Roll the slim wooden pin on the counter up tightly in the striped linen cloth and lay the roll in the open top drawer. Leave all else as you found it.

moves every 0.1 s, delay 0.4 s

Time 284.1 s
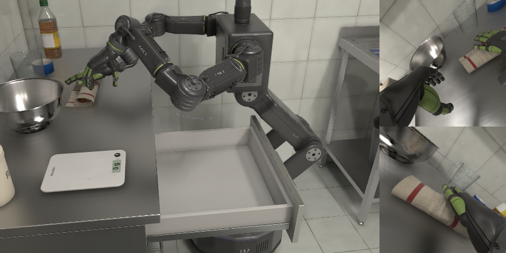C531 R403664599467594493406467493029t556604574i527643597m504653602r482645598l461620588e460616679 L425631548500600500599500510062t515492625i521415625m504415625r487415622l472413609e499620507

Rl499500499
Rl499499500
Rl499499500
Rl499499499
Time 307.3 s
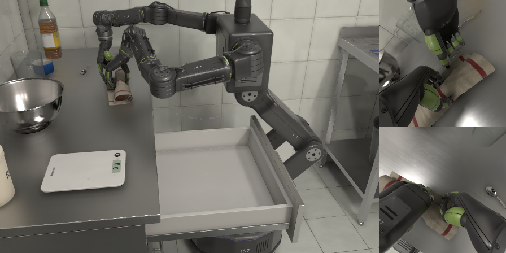C531 R422651623564576490424562479000t533578594i529610621m505540564r491538559l478537554e461608689 L426658607512599500599488501031t517477625i521430626m504432625r487434622l472436609e477627540

R491481515500500504500 L496501499
R486482529501501510500i501498501 L487501499500501500500
R483487540501502515500i500498501 L478501498500502500500
R483490544501503518500i500498501 L471501498500503500500
R484493541501503518500 L468501497500503500500t499478494
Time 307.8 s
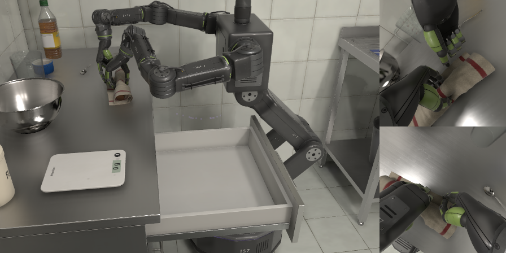C531 R421649624565576490424562479000t533578594i528613620m505540564r491538559l478537554e462607689 L426658607512599500599488501031t517477625i521430626m504432625r487434622l472436609e477627540

R486495535501502518500 L468501496500503500500
R489499527501502518500 L468501495500503500500
R491503519502503518500 L468501495500503501500
R493506512502503518500 L471501496500503501500t500477494
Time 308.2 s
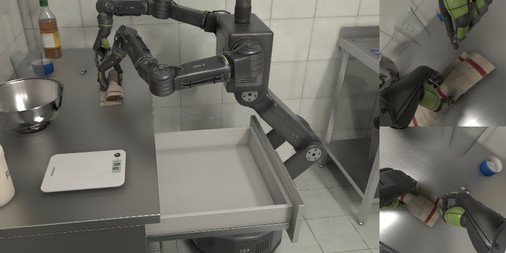C531 R411644642544589489411542483000t533578594i529611621m505540564r491538559l478537554e467604706 L416658606513599499599487497031t517477625i521430626m504432625r487434622l472436609e476625544

R495509506501502519500 L477501497
R496511502501502519500 L485501497500501501500
R496511501501503518500 L493501498500501501500
R496510501501503517500
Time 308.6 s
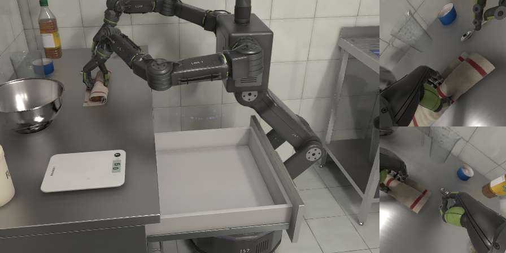C531 R406644653521597489403519486000t533578594i529610621m505540564r491538559l478537554e472605716 L403657605513599499599487493031t517477625i521430626m504432625r487434622l472436609e474624550

R497510501501502517500
R497509501501502514500e504507506 L501501498
R498506501501501510500
R499503500501501507500
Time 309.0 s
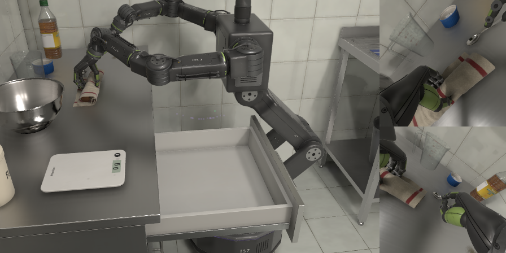C531 R402649655492599490401491490000t533578594i529610621m505540564r491538559l478537554e477609723 L396657604512599499599488491031t518477625i521430626m504432625r487434622l472436609e473622556

hold
R501499499500500500500
hold
hold
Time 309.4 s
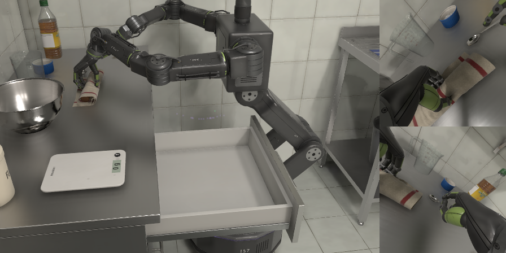C531 R399653656471595492405471493000t533578594i529610621m505540564r491538559l478537554e479612726 L396657604512599499599488491031t518477625i521430626m504432625r487434622l472436609e473622555

Rt501501500i500502499
Rt509506497i500511494m500497514r500498506l500500501
Rt518512494i499518490m499521551r499504537l500498514
Rt520518488i498526481m499576558r495547561l494518543
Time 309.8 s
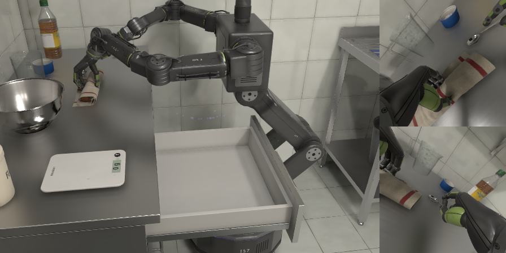C531 R399653656469595492405469493000t533578594i529610621m505540564r491538559l478537554e479613726 L396657604512599499599488491031t518477625i521430626m504432625r487434622l472436609e473622555

Rt515520481m499611522r492596539l484563543
Rt506515484i499511490m500587490r493596504l479584514
Rt500508490i500507493r498557482l487565489
Rt498503497m500510491r500518487l498525486
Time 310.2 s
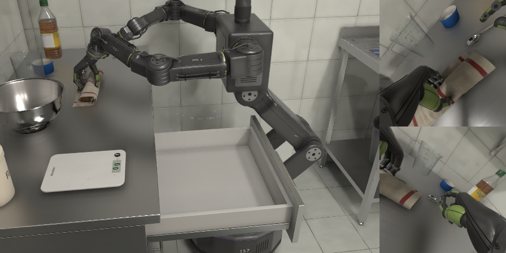C531 R399653656469595492405469493000t546586592i528625614m505545601r491536583l478535563e479613726 L396657604512599499599488491031t518477625i521430626m504432625r487434622l472436609e473622555

Rt498500500m500506494r500509492l502507493
Rt501500500r499507493l501504496 L501499499
Rt500500501m500503497l500503497
R501499499m500502498l500502499
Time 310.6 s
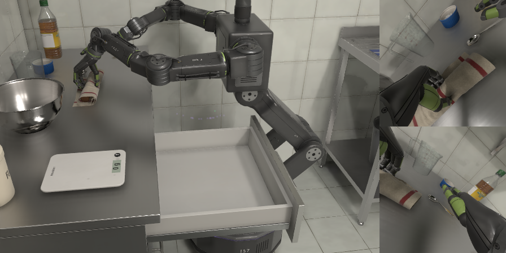C531 R399653656469595492405469493026t557604574i527642599m504647608r483637605l459618590e479613726 L396657604512599499599488491031t518477625i521430626m504432625r487434622l472436609e473622555

Rl500501499
Rm500501499 Lt499479495i499511498m500505499r500502499
Lt498488497i500505499m500501500r500498500l500495500
Lt498500499i500497499m500494500r500492500l500488500
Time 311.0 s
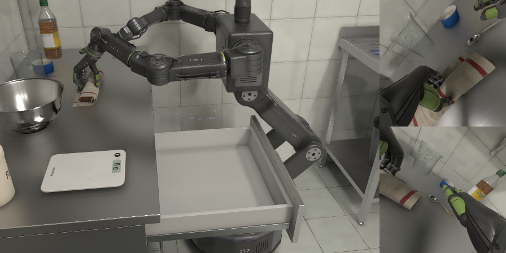C531 R399653656469595492405469493029t557604574i527644597m504652603r482645597l461622586e479613726 L396657604512599499599488491031t518477625i521430626m504432625r487434622l472436609e473622556

Lt498506500i500493500m500491500r500489500l500487500
Lt498507500i500493500m500492500l500490500
Lt499507500i500495500m500496500
Lt499503500i500499500
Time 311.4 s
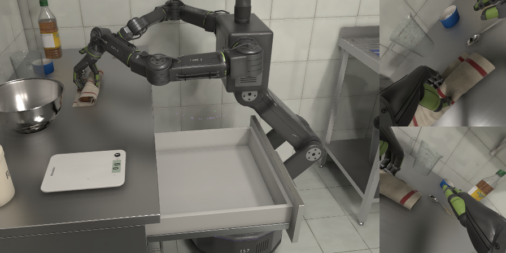C531 R399653656469595492405469493029t556604574i527644597m504653602r482645597l460623585e479613726 L396657604512599499599488491032t517477625i521429626m504431625r487432622l472433609e473622555

hold
L501495499t500499500
L501486499t500499500
R500499495 L502476496
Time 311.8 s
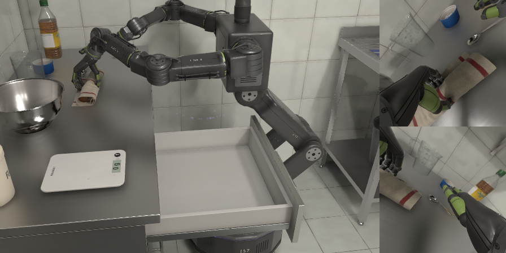C531 R399653656469595492405469493029t556604574i527644597m504653602r482645597l460623585e479613726 L395657604512599499599488491047t515484624i521422626m504422625r487422622l472421609e473622555

R499500487 L505468490500499500500
R496502475 L508468479500498501500
R493503463 L514476464501497502500
R491504454 L518483453501496503500
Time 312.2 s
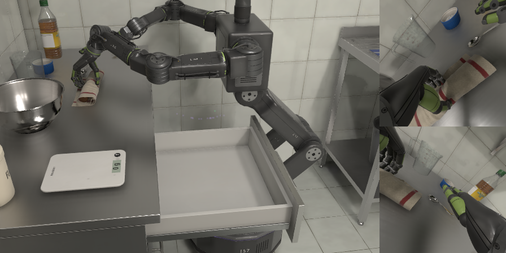C531 R399653655469595492405469493029t556604574i527644597m504653602r482645597l460623585e478613726 L396652603512599499599488491046t515484624i521423626m504423625r487422622l472421609e473620556

R491505451 L519487449500495503500e515500453
R491505451 L519487451500495502500
R492505452 L520487452500496502500
R494506453 L520487452500496502500
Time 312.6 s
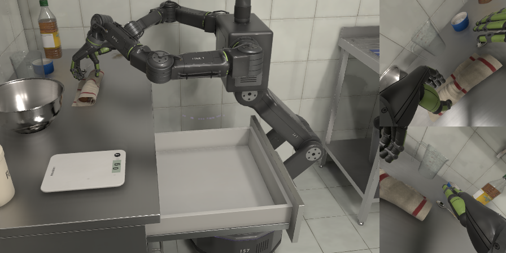C531 R396655643470595492405469493029t556604574i527644597m504653602r482645597l460623585e473613719 L400642592510600499599490494046t515484624i521423626m504423625r487422622l472420609e475617547

R497508456 L520487451500496502500
R499508460 L519487452500496502500
R501509463 L518488455500496502500
R503509468 L516490461500496502500
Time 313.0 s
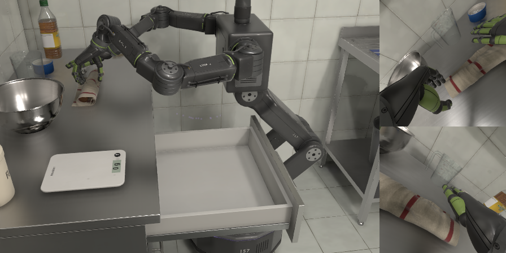C531 R392658619470595492405469493029t556604574i527644597m504653602r482645597l460623585e462615695 L409636568505600500600495502046t515484624i521423626m504423625r487422622l472420609e485618523

R503507475 L512492472500497501500e518497482
R502503484 L508494484500498501500e510496490
R502501494 L504496494
hold
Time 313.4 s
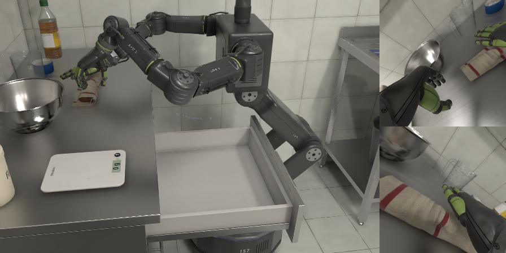C531 R392662603470595492405469493029t556604574i527644597m504653602r482645597l460623585e460617682 L416632550501600500600499508046t515484624i521423626m504423625r487422622l472420609e493618512

hold
hold
hold
hold
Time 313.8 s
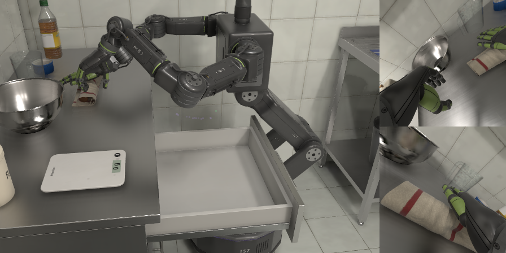C531 R393664597469595492405469493029t556604574i527644597m504653602r482645597l460623585e460618675 L419630543500600501599500510046t515484624i521423626m504423625r487422622l472420609e499618507

R501498502
R501498503
hold
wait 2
R501504500500500501500
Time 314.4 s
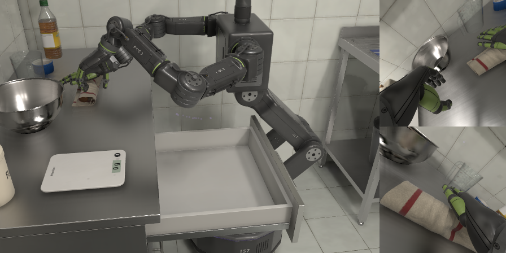C531 R393664598469595492405469493029t556604574i527644597m504653602r482645597l460623585e460618675 L419630543500600501599500510046t515484624i521423626m504423625r487422622l472420609e499618507

R501510500499500501500
R501512501499500501500
R501510502
R501505501
hold
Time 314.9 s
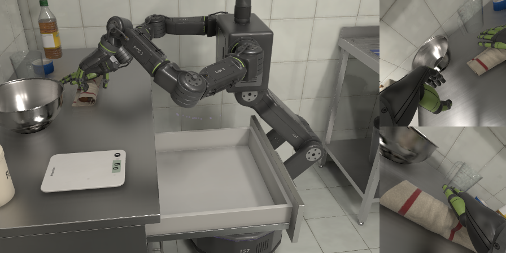C531 R393664598469595492405468493029t556604574i527644597m504653602r482645597l460623585e460619675 L419630543500600501599500510046t515484624i521423626m504423625r487422622l472420609e499618507

hold
hold
R501502501
R501506501
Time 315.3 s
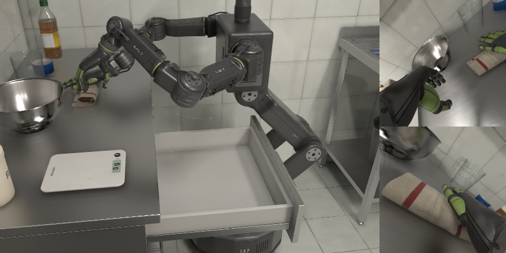C531 R392669598468594491406467493029t556604574i527644597m504653602r482645597l460623585e460621675 L419630543500600501599500510046t515484624i521423626m504423625r487422622l472420609e499618507

R502508501
R501509502
R505507502
R513506503
R519505503
